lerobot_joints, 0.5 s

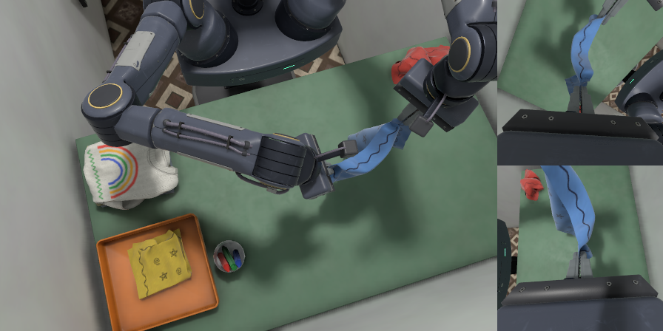R joints 20 62 80 77 -54 79 -37, 526 4 262, -1 52 -85, 100 1 0, 2. L joints -31 27 -20 68 -9 93 -47, 491 154 356, -4 -2 -100, -86 -50 4, 2. Torso joints 495. Base. Camera 653 -196 984, -24 7 -97, 29 96 0
{"right_j1.pos": 20.2, "right_j2.pos": 62.2, "right_j3.pos": 80.5, "right_j4.pos": 77.0, "right_j5.pos": -53.8, "right_j6.pos": 79.0, "right_j7.pos": -37.5, "right_grip.pos": 2, "left_j1.pos": -31.1, "left_j2.pos": 27.2, "left_j3.pos": -19.9, "left_j4.pos": 68.0, "left_j5.pos": -9.0, "left_j6.pos": 92.5, "left_j7.pos": -46.6, "left_grip.pos": 2, "t1.pos": 495.1, "forward.pos": 0.0, "left.pos": 0.0, "turn_left.pos": 0.0}

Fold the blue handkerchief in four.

{"right_j1.pos": 13.6, "right_j2.pos": 56.4, "right_j3.pos": 77.0, "right_j4.pos": 74.4, "right_j5.pos": -55.5, "right_j6.pos": 90.3, "right_j7.pos": -34.2, "right_grip.pos": 3, "left_j1.pos": -28.1, "left_j2.pos": 25.4, "left_j3.pos": -16.5, "left_j4.pos": 72.9, "left_j5.pos": -11.8, "left_j6.pos": 88.2, "left_j7.pos": -65.3, "left_grip.pos": 3, "t1.pos": 494.8, "forward.pos": 0.0, "left.pos": 0.0, "turn_left.pos": 0.0}
